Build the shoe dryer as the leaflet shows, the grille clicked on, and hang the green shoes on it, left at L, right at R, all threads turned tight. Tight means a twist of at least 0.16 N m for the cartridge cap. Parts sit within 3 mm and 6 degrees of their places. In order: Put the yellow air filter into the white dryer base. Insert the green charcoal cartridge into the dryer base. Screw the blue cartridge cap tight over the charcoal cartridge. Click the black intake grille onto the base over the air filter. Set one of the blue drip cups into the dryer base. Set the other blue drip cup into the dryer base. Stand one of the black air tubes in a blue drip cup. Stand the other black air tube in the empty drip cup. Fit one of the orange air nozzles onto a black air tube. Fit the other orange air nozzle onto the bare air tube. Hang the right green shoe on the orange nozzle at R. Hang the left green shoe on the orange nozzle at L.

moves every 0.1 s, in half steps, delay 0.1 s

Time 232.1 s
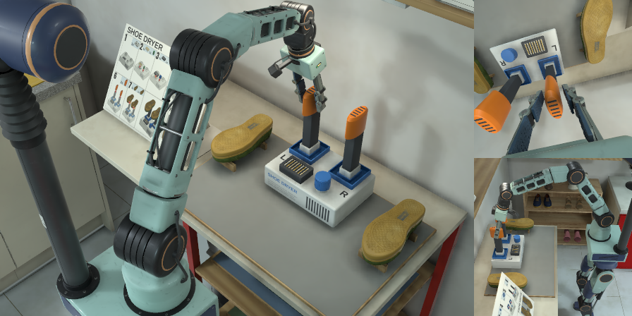C543 R543729554521596519429501571047e481643469

R476456475
R473452474
R473450474
R464464479498500501510
R444490493497500503500
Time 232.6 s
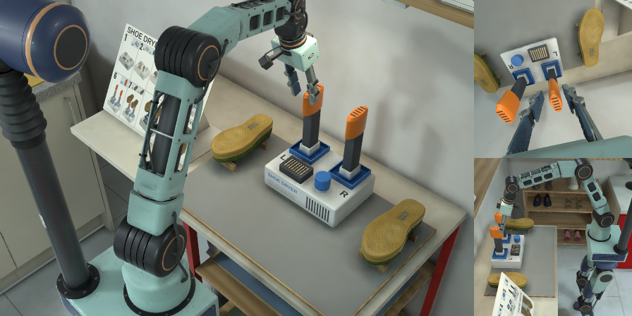C543 R537720548521596519429501571047e475637461

R426526513497500503522
R420560532498500505500
R424582541496500506516
R427592544496500506500
R427590544498500505521
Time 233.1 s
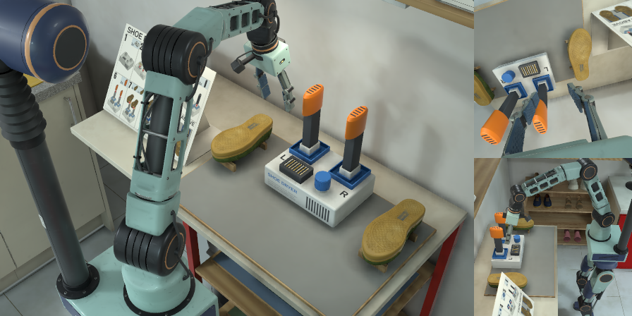C543 R520725550518597517429500571071e470637463

R425588545498500505500
R425588545498500505518
R429586544498500505500
R437576538498498505512
R451564529
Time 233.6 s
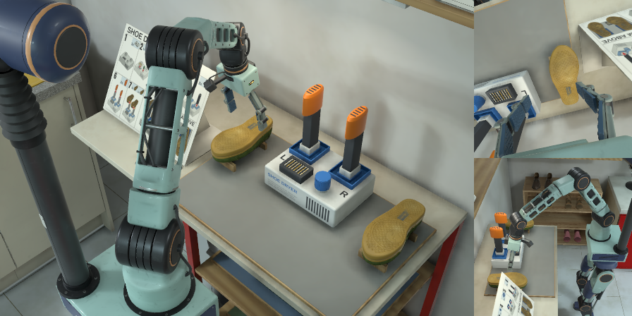C543 R501749563514598514430500571107e468645478

R466550519501500502500
R482534509
R493520505
R498512501
hold
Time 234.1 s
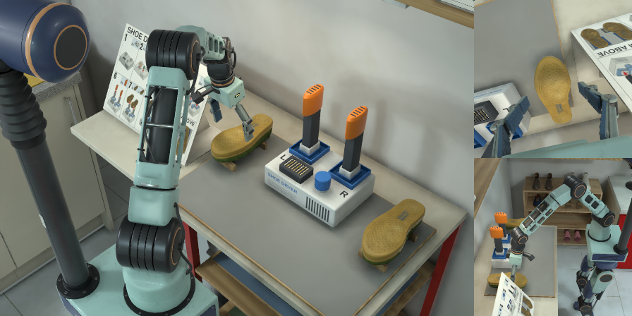C543 R491764568512598513429500571114e466651485

hold
hold
hold
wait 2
R501518502
R501536504
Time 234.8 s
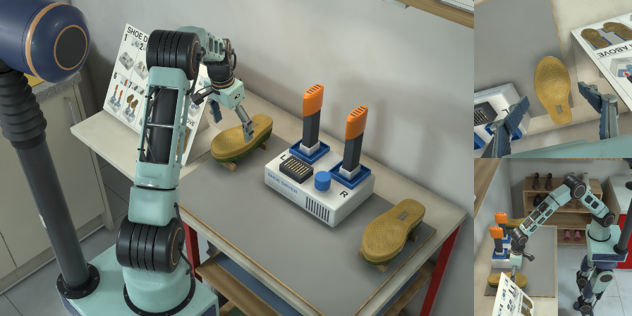C543 R491764569512598513429499571114e466651485

R501548504498500501500
R501548502
R500538500
R500524500502500499471
R499512498
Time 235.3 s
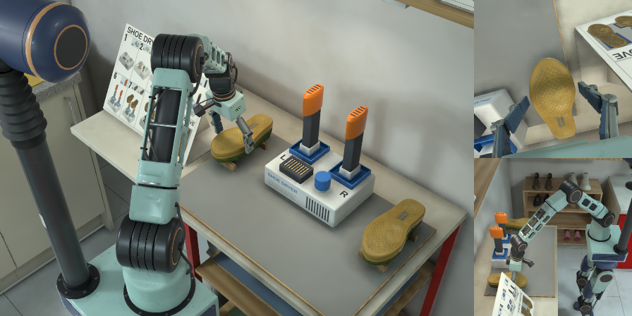C543 R491776569512599512429499571114e467656490

hold
hold
hold
hold
R500496500
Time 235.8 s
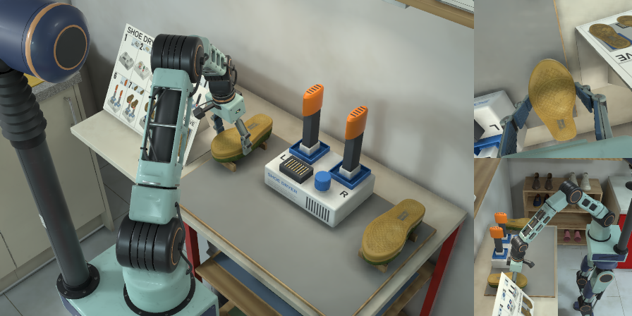C543 R491777569512598513429499571095e467656490

R500484500
R501466502
R500440500
R499418498
R502396499
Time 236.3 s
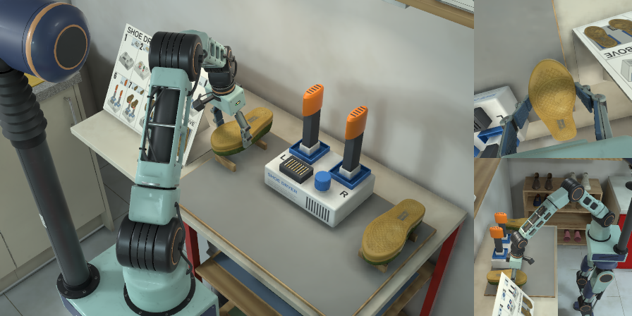C543 R491768569512598513429499571095e467653488

R506386498
R507382495
R508382493
R511380489
R516384486
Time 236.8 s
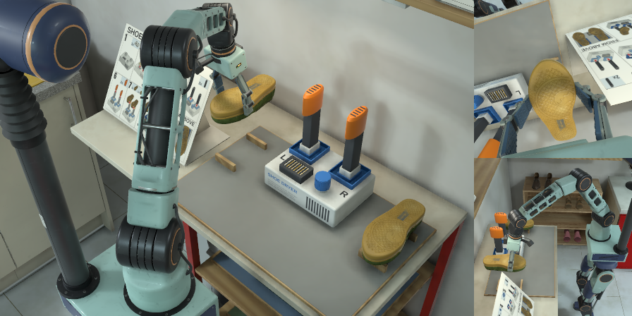C543 R492737568512598513429499571095e465644477

R523386481
R529386474501500497500
R540398464501498497500
R551410453501498497500
R569436438503500497500
